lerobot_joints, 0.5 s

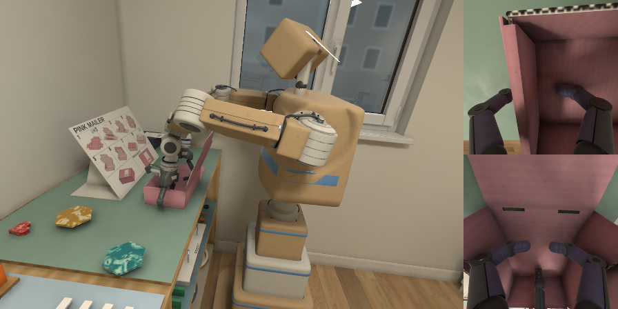R joints 94 7 -105 73 -62 12 -20, 443 -55 30, 1 25 -97, -100 3 0, 27, tips 0 -24 128, 0 20 128. L joints 102 -3 -123 73 -61 13 -104, 451 102 15, 9 4 -99, -3 -100 -5, 44, tips 0 31 130, 0 -30 131. Torso joints 482. Base. Camera 181 823 530, 5 -93 -37, -99 -9 8
{"right_j1.pos": 93.9, "right_j2.pos": 7.3, "right_j3.pos": -105.3, "right_j4.pos": 73.1, "right_j5.pos": -62.4, "right_j6.pos": 11.8, "right_j7.pos": -20.0, "right_grip.pos": 21, "right_thumb_x.pos": 0.0, "right_thumb_y.pos": -23.5, "right_thumb_z.pos": 128.1, "right_index_x.pos": 0.0, "right_index_y.pos": 19.9, "right_index_z.pos": 128.3, "left_j1.pos": 101.6, "left_j2.pos": -2.9, "left_j3.pos": -123.2, "left_j4.pos": 73.5, "left_j5.pos": -61.4, "left_j6.pos": 13.2, "left_j7.pos": -103.6, "left_grip.pos": 35, "left_thumb_x.pos": 0.0, "left_thumb_y.pos": 30.5, "left_thumb_z.pos": 130.0, "left_index_x.pos": 0.0, "left_index_y.pos": -30.0, "left_index_z.pos": 130.8, "t1.pos": 481.8, "forward.pos": 0.0, "left.pos": 0.0, "turn_left.pos": 0.0}

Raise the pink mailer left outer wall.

{"right_j1.pos": 96.7, "right_j2.pos": 22.0, "right_j3.pos": -108.7, "right_j4.pos": 85.2, "right_j5.pos": -60.4, "right_j6.pos": 11.6, "right_j7.pos": -28.5, "right_grip.pos": 32, "right_thumb_x.pos": 0.0, "right_thumb_y.pos": -29.0, "right_thumb_z.pos": 130.1, "right_index_x.pos": 0.0, "right_index_y.pos": 28.5, "right_index_z.pos": 130.4, "left_j1.pos": 100.2, "left_j2.pos": -4.8, "left_j3.pos": -124.5, "left_j4.pos": 71.2, "left_j5.pos": -61.6, "left_j6.pos": 13.0, "left_j7.pos": -103.6, "left_grip.pos": 45, "left_thumb_x.pos": 0.0, "left_thumb_y.pos": 42.9, "left_thumb_z.pos": 137.6, "left_index_x.pos": 0.0, "left_index_y.pos": -30.1, "left_index_z.pos": 130.7, "t1.pos": 482.4, "forward.pos": 0.0, "left.pos": 0.0, "turn_left.pos": 0.0}
